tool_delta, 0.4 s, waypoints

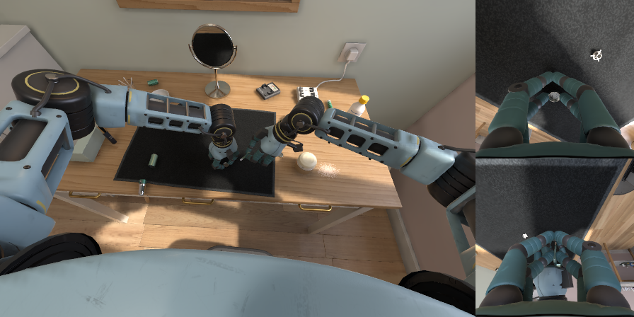R 50 524 309, -47 88 4, -10 0 -100, 0, tips 19 -7 131, 19 6 130, -19 8 131, -19 -8 131. L -50 596 333, -4 100 6, 84 0 54, 0, tips 19 3 132, 19 -9 133, -19 -17 131, -19 16 131. Base. Head 6 60. Camera 618, 0 87 49, 100 0 0

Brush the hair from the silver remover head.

R498499506t500502499i500497499m500495499r500505499 L495488500507500415500t500495497i500509496m500505498r500495498 B500500500
